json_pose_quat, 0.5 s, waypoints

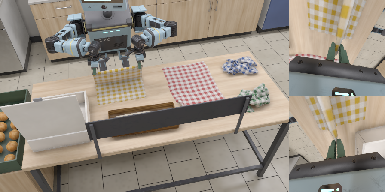R 512 -159 169, 0 -16 -99, 100 -1 0, 5. L 512 158 168, 0 0 -100, -100 1 0, 12. Base. Camera 1988 -58 1386, -69 11 -71, 19 98 -3
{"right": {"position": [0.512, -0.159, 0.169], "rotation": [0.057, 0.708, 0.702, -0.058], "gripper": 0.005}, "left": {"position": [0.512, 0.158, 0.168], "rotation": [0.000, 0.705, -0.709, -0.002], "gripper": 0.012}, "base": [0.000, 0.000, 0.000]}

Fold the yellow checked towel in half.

{"right": {"position": [0.541, -0.159, 0.125], "rotation": [0.037, 0.706, 0.703, -0.077], "gripper": 0.006}, "left": {"position": [0.540, 0.159, 0.125], "rotation": [0.022, 0.705, -0.709, -0.023], "gripper": 0.007}}
